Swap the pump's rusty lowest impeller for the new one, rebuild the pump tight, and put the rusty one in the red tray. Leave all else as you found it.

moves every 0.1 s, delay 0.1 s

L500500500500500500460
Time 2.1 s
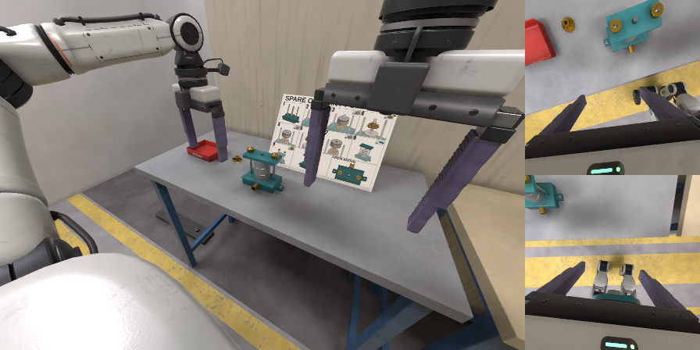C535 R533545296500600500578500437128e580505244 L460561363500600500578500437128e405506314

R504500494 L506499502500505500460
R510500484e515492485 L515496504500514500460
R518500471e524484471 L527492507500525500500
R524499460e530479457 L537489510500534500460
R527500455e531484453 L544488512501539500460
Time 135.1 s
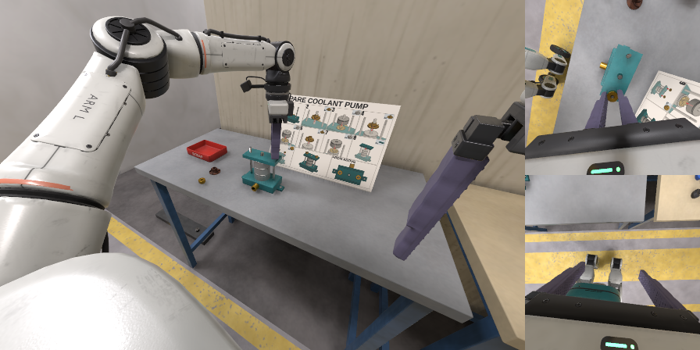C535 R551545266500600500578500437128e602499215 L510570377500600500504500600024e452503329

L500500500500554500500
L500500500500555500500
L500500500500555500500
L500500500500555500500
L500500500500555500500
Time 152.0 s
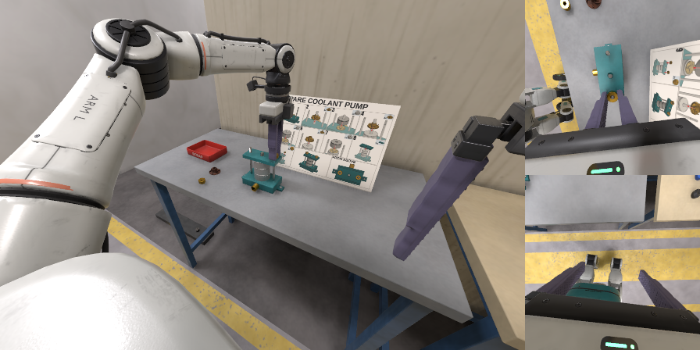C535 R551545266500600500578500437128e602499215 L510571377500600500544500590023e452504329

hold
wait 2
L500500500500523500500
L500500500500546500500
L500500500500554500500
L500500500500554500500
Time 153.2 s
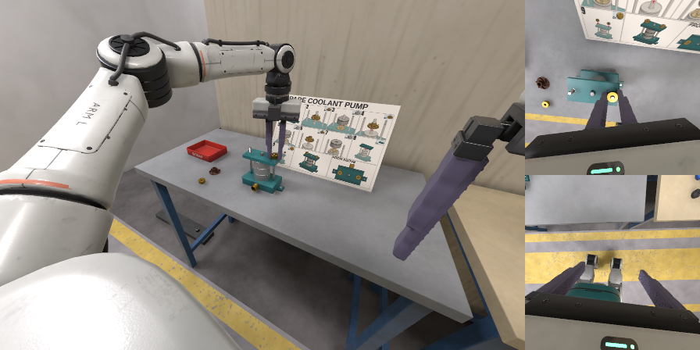C535 R551545266500600500578500437128e602499215 L510571377500600500590500457023e450508332

L500500500500554500500
L500500500500555500500
L500500500500555500500
L500500500500554500500
L500500500500554500500
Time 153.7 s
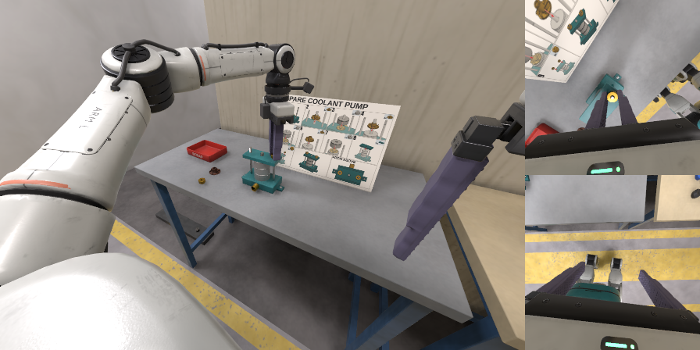C535 R551545266500600500578500437128e602499215 L510572377500600500519500402023e450510333

L500500500500554500500
L500500500500554500500
L499500500500554500500
L500500500500554500500
L500500500500555500500
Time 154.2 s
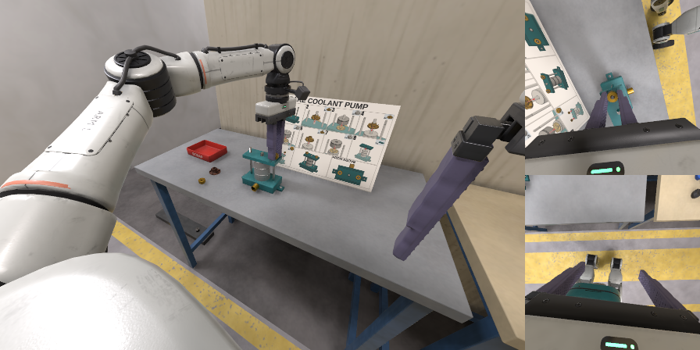C535 R551545266500600500578500437128e602499215 L510572377500600500420500440023e449513334

L500500501500555500500e501495497
L500500501500554500500
L500500501501554500500
L500500501501552500500
L500500501500547500515
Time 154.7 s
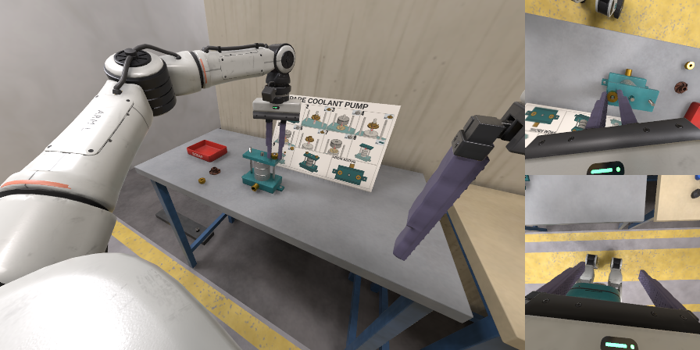C535 R551545266500600500578500437128e602499215 L510571377500600500404500528023e450512333

L500500501500531500500
L500500501500514500500
hold
hold
hold
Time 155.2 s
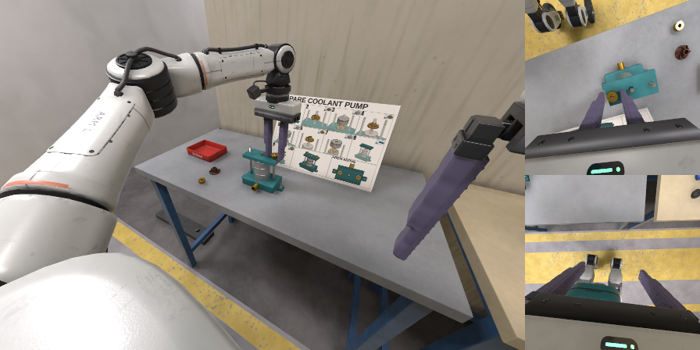C535 R551545266500600500578500437128e602499215 L510571377500600500421500562038e450513334

hold
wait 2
L500489499500499500506
L499479499500497500500
L492479500500489500500
L483486502500480500500
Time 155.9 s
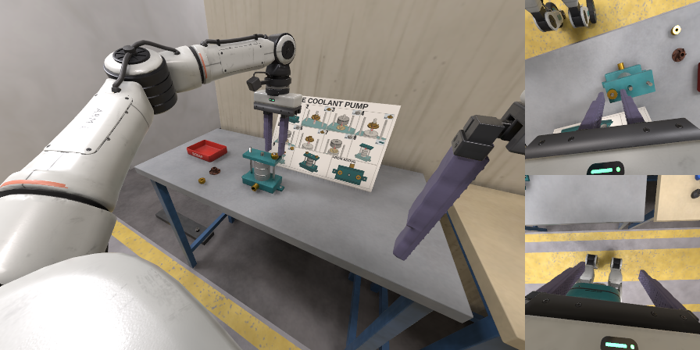C535 R551545266500600500578500437128e602499215 L510566377500600500419500559038e450511333

L468493504500472500500
L455497504500466500500e462495494
L448499504500462500500e458497492
L446500504500461500500
L446501505500460500500
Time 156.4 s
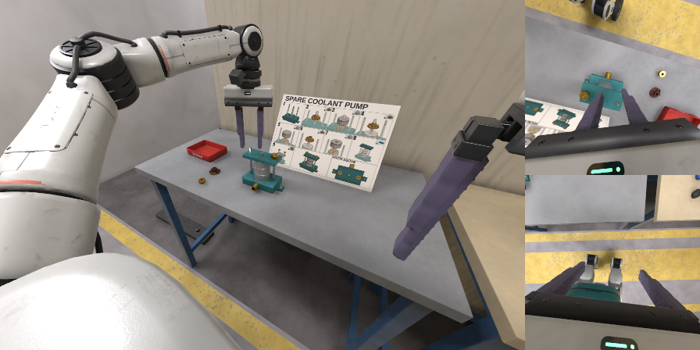C535 R551545266500600500578500437128e602499215 L488563379500600500400500502044e435509330

L446500505500460500500
L446500505499460501500
L446502505499459501500
L448509505500455501500
L451517504500452501500
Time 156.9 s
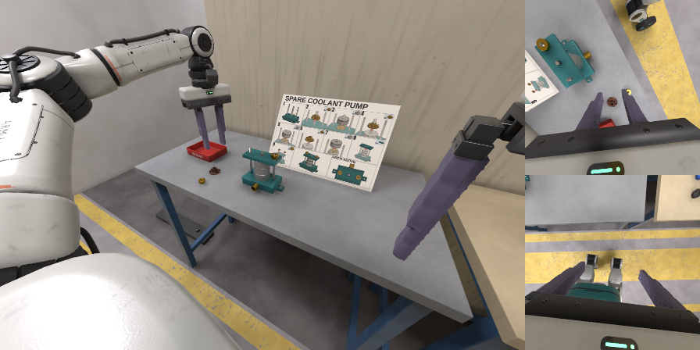C535 R551545266500600500578500437128e602499215 L456565382501600500434501425044e411516323

L462530503500451500500
L473541502499450500500
L485548501499453501500
L494549501500459501500e492520499
L499540500500469500500e495516500
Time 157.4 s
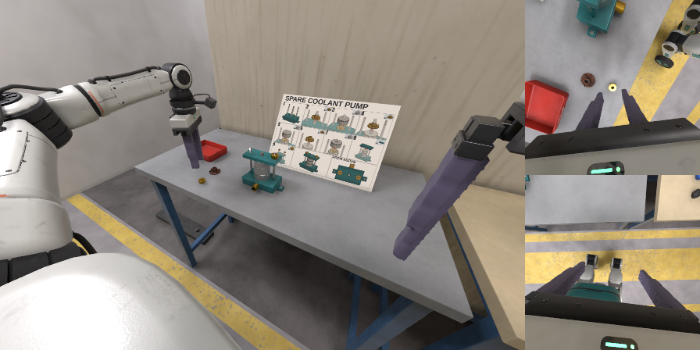C535 R551545266500600500578500437128e602499215 L443584383500600500509500400044e402525320

L500527500500479500500e497511500
L500514500500490500500e499504500
L500505500500497500500
hold
hold
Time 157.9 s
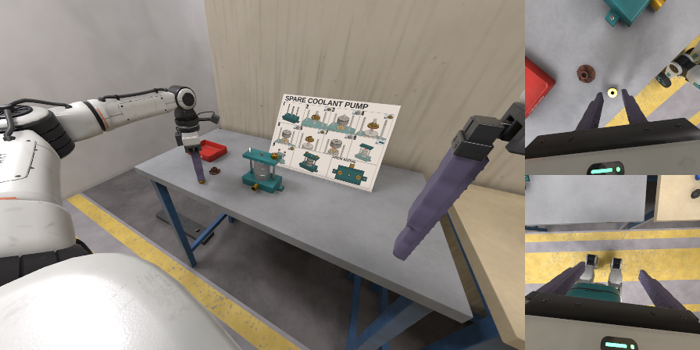C535 R551545266500600500578500437128e602499215 L443594383500600500536500407044e401530320

L500500500
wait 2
L500508500
L499515499
L499516499
L499513500500500500470
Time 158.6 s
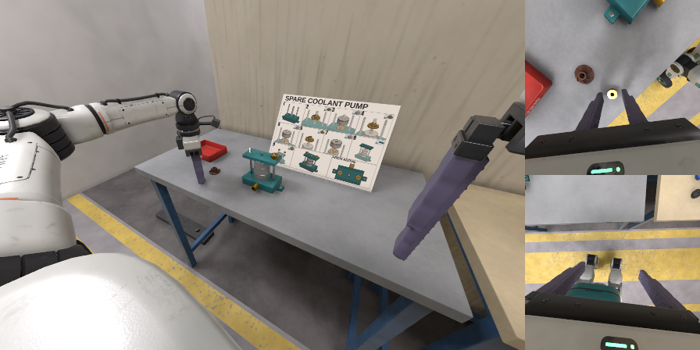C535 R551545266500600500578500437128e602499215 L443599382500600500535500406044e401531320

L500509500
L500504500
hold
hold
hold
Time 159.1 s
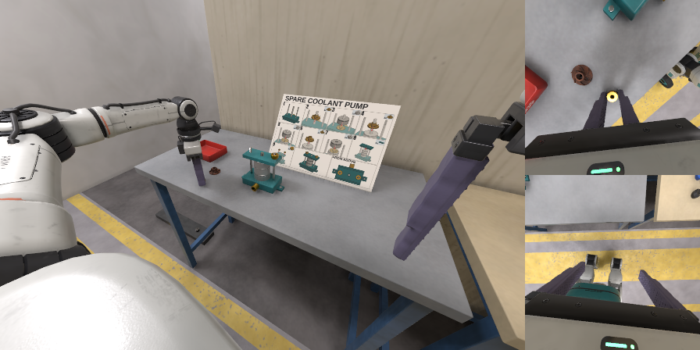C535 R551545266500600500578500437128e602499215 L443602382500600500535500406024e401532320

hold
L500488500500490500500
L500475500500478500500
L501461500500464500500
L501453500500454500500
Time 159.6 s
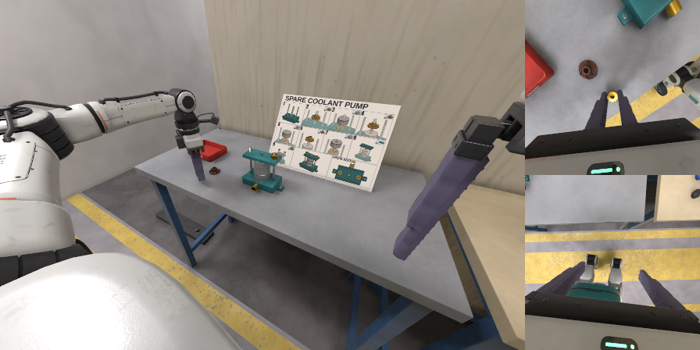C535 R551545266500600500578500437128e602499215 L443594382500600500556500417023e400531320

L502451500500449500500
L505453500500447500500
L512460501499447500500e516478506
L519467502499447500500e520478507
L527475504499447500500e524477507
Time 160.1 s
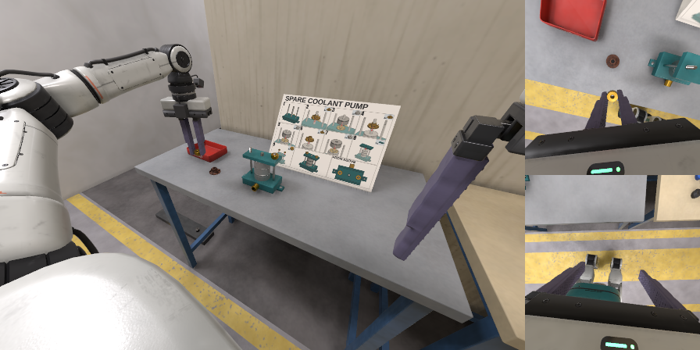C535 R551545266500600500578500437128e602499215 L447570383500600500600500499023e405521321

L534481504500447500500
L541489505500447500500
L547495506501447500500
L550499507501446500500
L551500506501447499500
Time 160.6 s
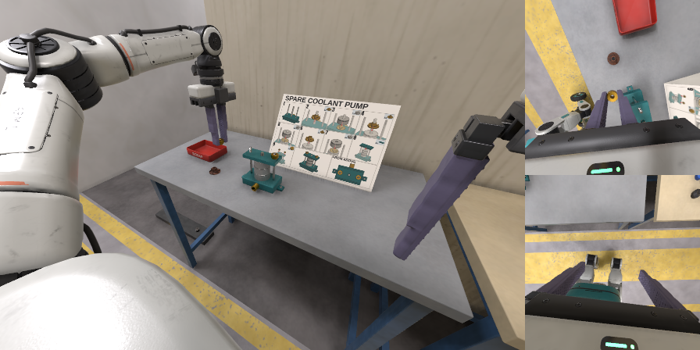C535 R551545266500600500578500437128e602499215 L468563385499600500554501584023e422508326

L548500506501451499500
L542500505500457499500
L528503504500468499500
L514506502501479500500
L505505501501488500500
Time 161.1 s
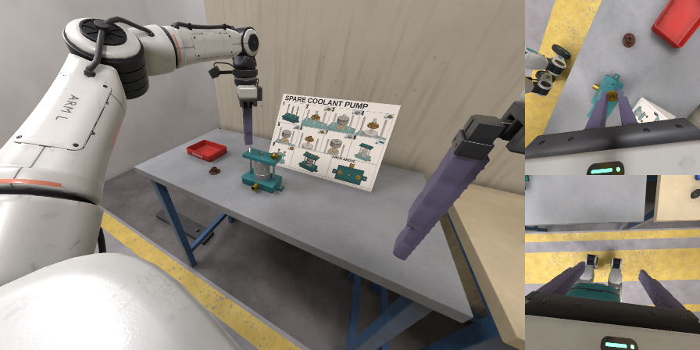C535 R551545266500600500578500437128e602499215 L489564388499600500477500597023e444504329

hold
L500501500500499499500
hold
hold
hold
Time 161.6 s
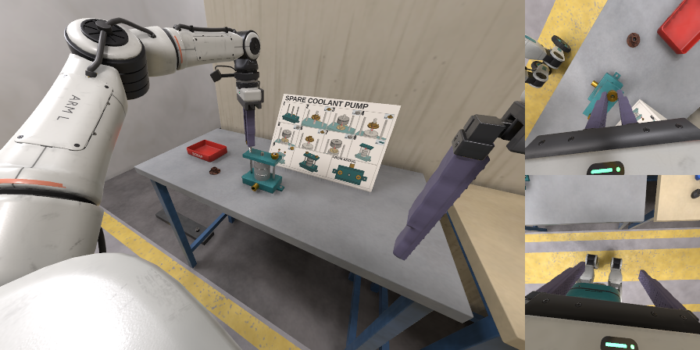C535 R551545266500600500578500437128e602499215 L490565388500600500472500596023e443504329

hold
L501501500
L501503500
L501504500
L500505500
L500505500
L500504500
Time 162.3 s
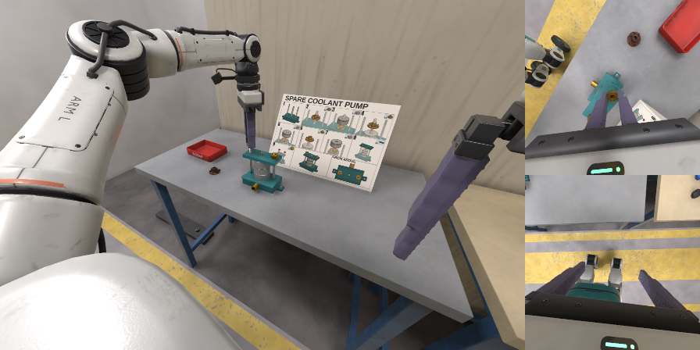C535 R551545266500600500578500437128e602499215 L490567388500600500472500596023e443504329

L500504500
L499505500
L499505500
L500504500
L500504500
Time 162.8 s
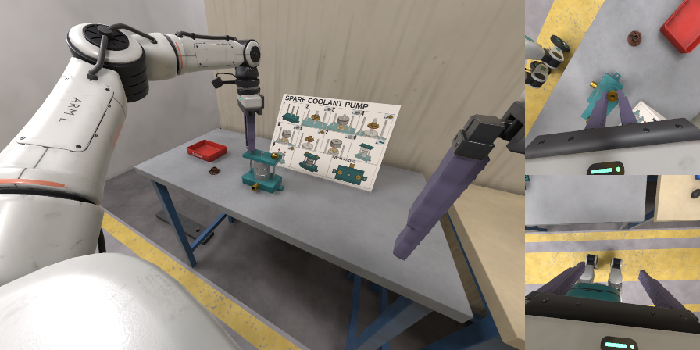C535 R551545266500600500578500437128e602499215 L490569388500600500472500596023e443505330

L500504500
hold
L500501500
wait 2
L500501500500522500500
L500501500500544500500
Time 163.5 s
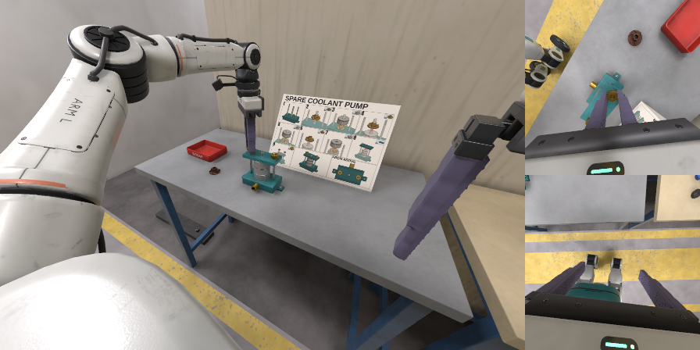C535 R551545266500600500578500437128e602499215 L490570388500600500472500596023e442506330

L500501500500551500500
L500501500500551500500
L500501500500551500500
L500501500500552500500
L500501501500552500500
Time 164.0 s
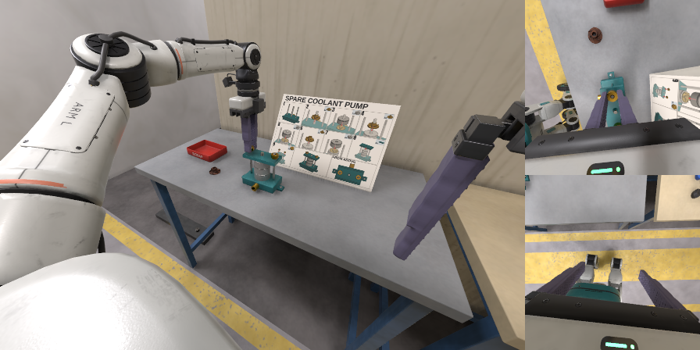C535 R551545266500600500578500437128e602499215 L490570388500600500558500581023e441508331

L500501501500551500500
L500501501501551500500
L501501501501552500500
L501501501500552500500e499507503
L501501501500551500500
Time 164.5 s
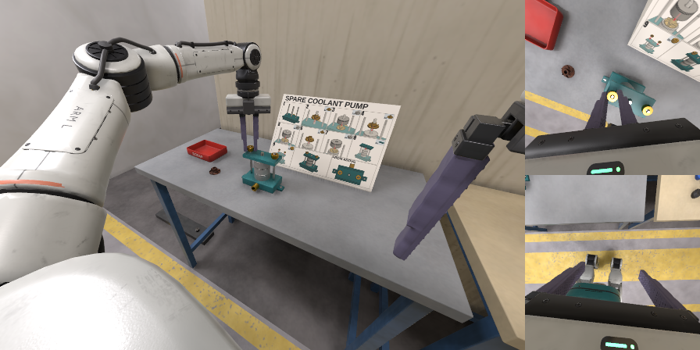C535 R551545266500600500578500437128e602499215 L490570388500600500600500497023e441510332

L501501501500551500500
L501501501500552500500
L502501501500552500500
L502501501500552499500e500499499
L502501501500552499500
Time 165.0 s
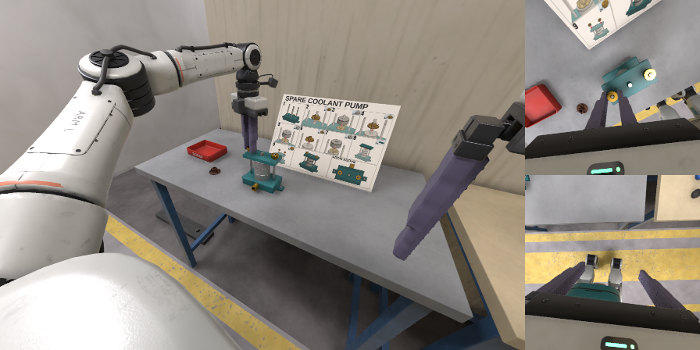C535 R551545266500600500578500437128e602499215 L490571388499600500554500416023e440512333

L502501500500552500500
L502501500500552500500
L502501500500552499500e499498499
L502501500500551499500
L502501500500551500500
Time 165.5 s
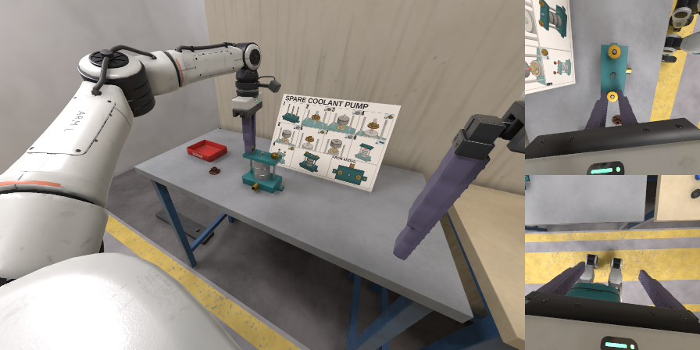C535 R551545266500600500578500437128e602499215 L490571388500600500460500408023e440512333

L502501499500552500500
L502501499500552500500e500498499
L502501499500552500500
L501501499500552500500
L501501499500552500500
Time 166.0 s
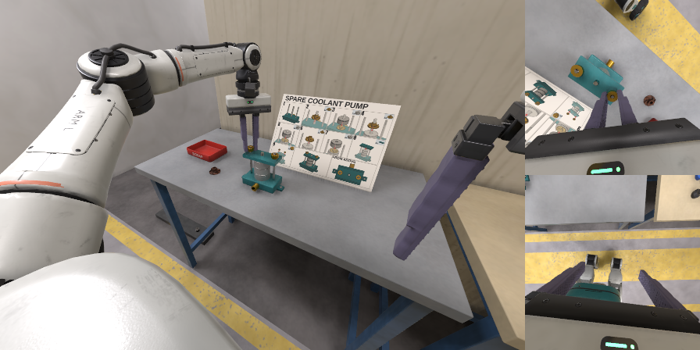C535 R551545266500600500578500437128e602499215 L490571388500600500400500491023e440512333

L501501499500549500515
L501501499500533500511
L501501499500512500500
L500501500500482500500
L500500500500457500500
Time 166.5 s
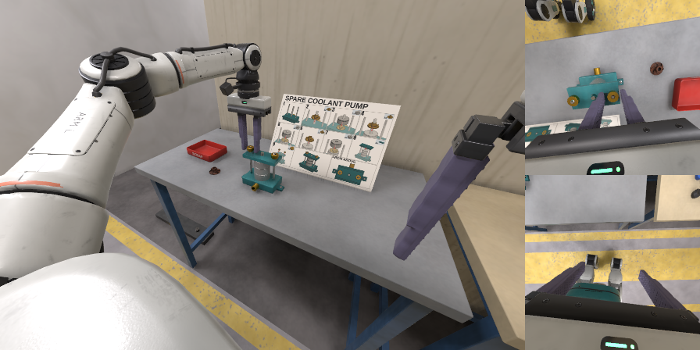C535 R551545266500600500578500437128e602499215 L490571388500600500412500548038e440513333

L500499500500447500500
L500499500500446500500
L500500500500445500500
L500500500500445500500
L500500500500445500500
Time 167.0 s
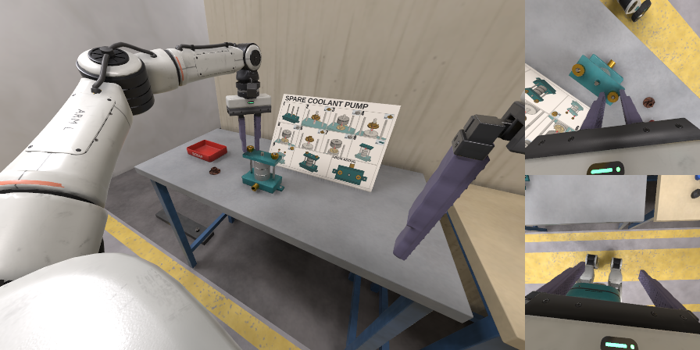C535 R551545266500600500578500437128e602499215 L490571388500600500409500458034e440511332

L500500500500445500500
L500500500500445500500
L500500500500446500500
L500499500500446500500
L500499500500445500500
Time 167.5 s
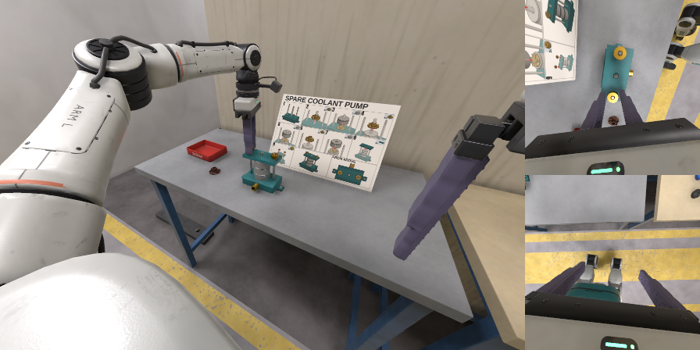C535 R551545266500600500578500437128e602499215 L490571388500600500500500400034e441508331

L500500500500445500500
L499500500500445500500
L500500500500445500500
L500500500500446500500
L500500500500446500500
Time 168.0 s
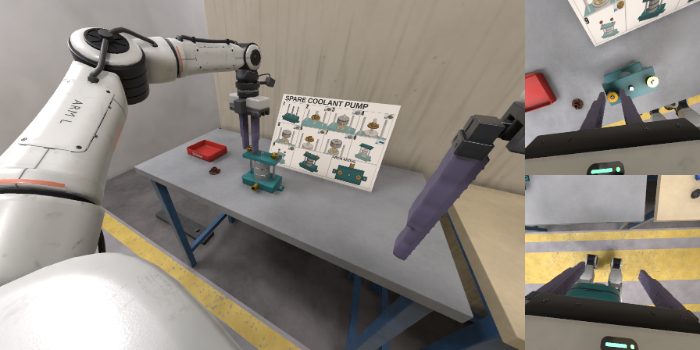C535 R551545266500600500578500437128e602499215 L490571388500600500586500449034e443505330

L500500500500445500500
L500500499500445499500
L500500500500445499500
L500499500500445500500e501500500
L500499500500445500500
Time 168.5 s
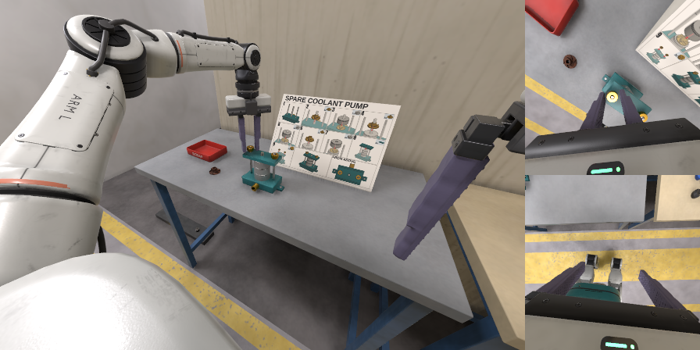C535 R551545266500600500578500437128e602499215 L490571388500600500588500548034e444503329

L499500500500446500500e498502501
L500500500500446500500
L500501500500445500500e500501501
L500500500500448500480
L499500500500465500500
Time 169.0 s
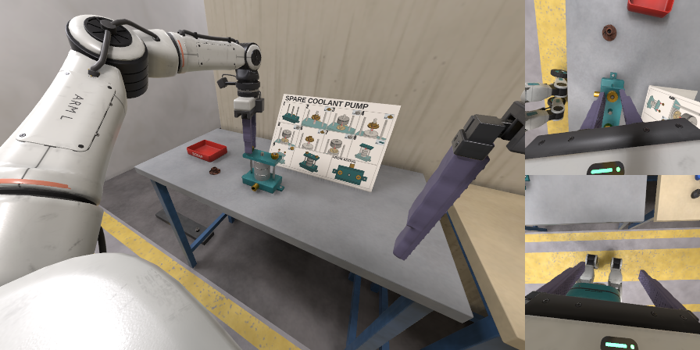C535 R551545266500600500578500437128e602499215 L490571388500600500504500600034e444503329

L500499500500484499500
L500500500500495499500
L500500500500499500500
hold
hold
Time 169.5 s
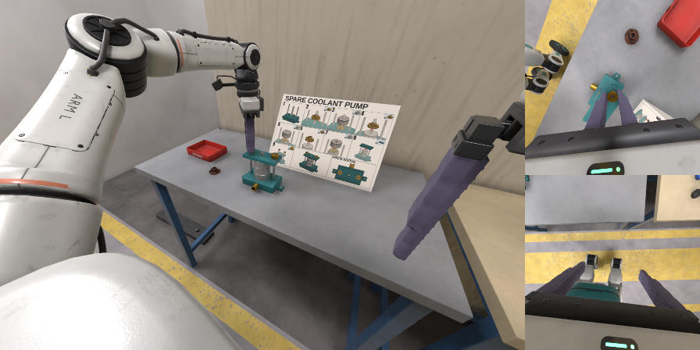C535 R551545266500600500578500437128e602499215 L490571388500600500480500598024e444503329

hold
hold
L500500500500523500500
L500500500500546500500
L500500500500554500500
L500500500500554500500
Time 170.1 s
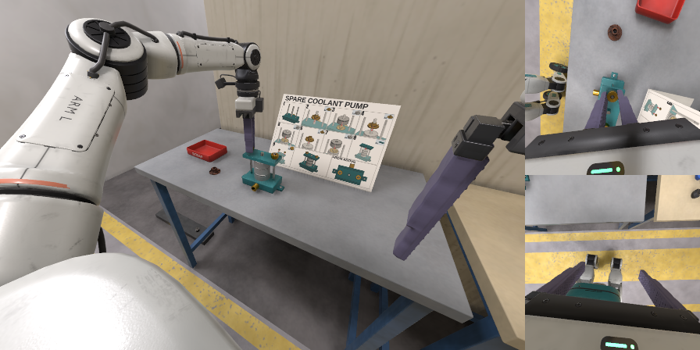C535 R551545266500600500578500437128e602499214 L490571388500600500524500597024e443504329

L500500500500554500500
L500500500500554500500
L500500500500555500500
L500500500500555500500
L500500500500554500500
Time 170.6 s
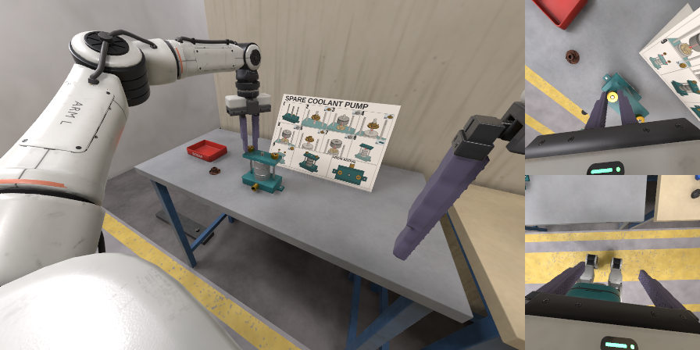C535 R551545266500600500578500437128e602499215 L490571388500600500596500530024e442507330

L500500500500554500500
L500500500500555500500
L500500500500555500500
L500500500500554500500
L500500500500554500500
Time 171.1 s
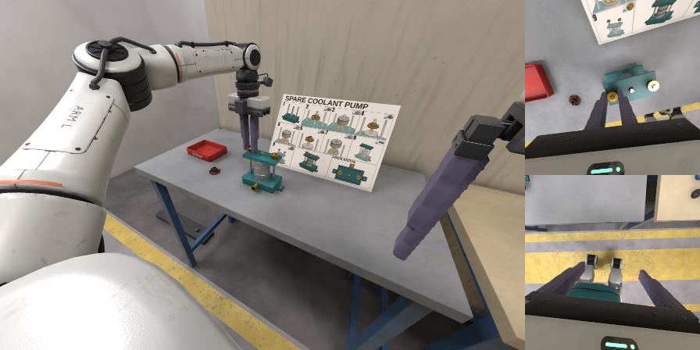C535 R551545266500600500578500437128e602499215 L490571388500600500575500433024e441509332

L500500500500555500500
L500500500500555500500
L500500500500554500500
L500500500500554500500
L500500500500555500500
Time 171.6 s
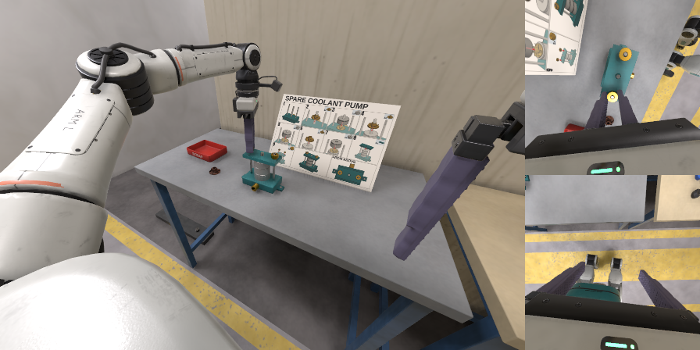C535 R551545266500600500578500437128e602499215 L490571388500600500482500402024e440512332

L500500500500555500500
L500500500500554500500
L500500500500554500500
L500500500500555500500e501496498
L500500500500555500500
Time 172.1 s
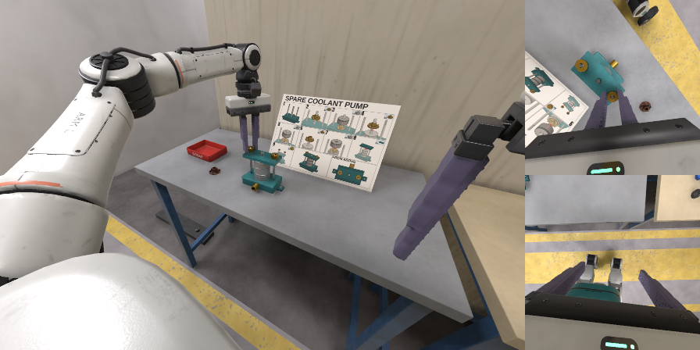C535 R551545266500600500578500437128e602499215 L490571388500600500406500465024e440513333

L500500500500554500500
L500500500500551500514
L500500500500535500510
L500500500500513500500
L500500500500482500500
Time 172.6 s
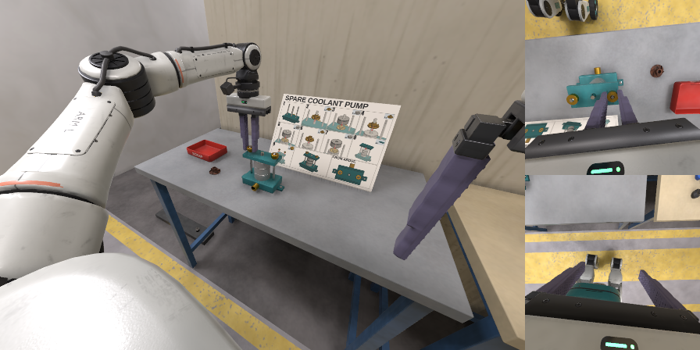C535 R551545266500600500578500437128e602499215 L490571388500600500411500545032e440513333

L500500500500457500500
L500500500500447500500
L500500500500446500500
L500500500500445500500
L500500500500445500500
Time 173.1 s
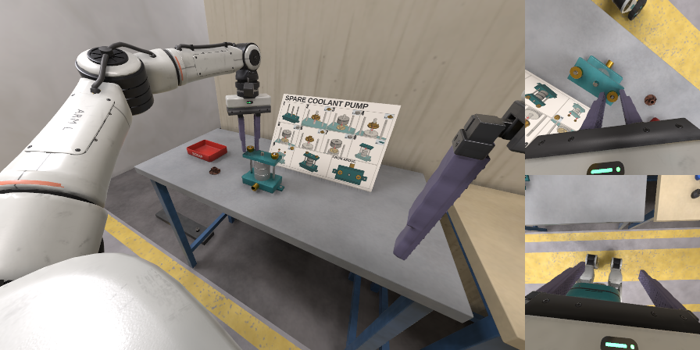C535 R551545266500600500578500437128e602499215 L490571388500600500406500465034e440511332

L500500500500445500500
L500500500500445500500
L500500500500445500500
L500500500500446500500
L500500500500446500500
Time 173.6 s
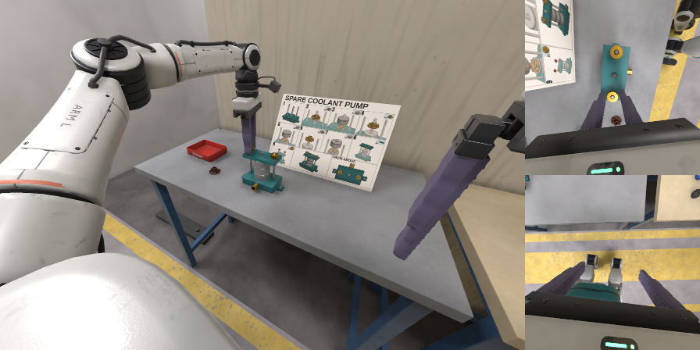C535 R551545266500600500578500437128e602499215 L490571388500600500483500402034e441509331

L500500500500445500500
L501499500500445500500
L500499500500445500500
L500500500500445500500
L500501500500446500500
